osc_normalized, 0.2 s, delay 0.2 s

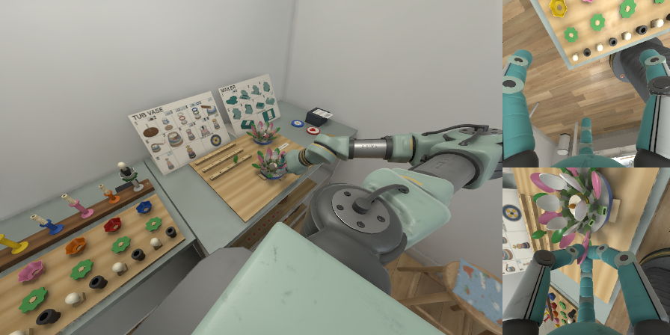R 290 -527 117, 59 -11 -80, -65 52 -55, 3, tips 0 -11 147, 6 5 145, -7 5 145. L 553 333 340, 0 0 -100, 0 -100 0, 142, tips 0 82 147, 71 -41 147, -71 -41 147. Base. Head -51 45. Camera 74 -64 615, 45 -55 -70, -77 -63 0

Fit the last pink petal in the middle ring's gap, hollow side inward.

[0.002, 0.002, -0.003, 0.000, 0.000, 0.000, 1.00, 0.000, 0.000, 0.000, 0.000, 0.000, 0.000, 0.000, 0.000, 0.000, 0.001, -0.002, 0.000, 0.000, 0.000, 0.000, -1.00, 0.000, 0.000, 0.000, 0.000, 0.000, 0.000, 0.000, 0.000, 0.000, 0.000, 0.000, 0.000, 0.000, 0.000]
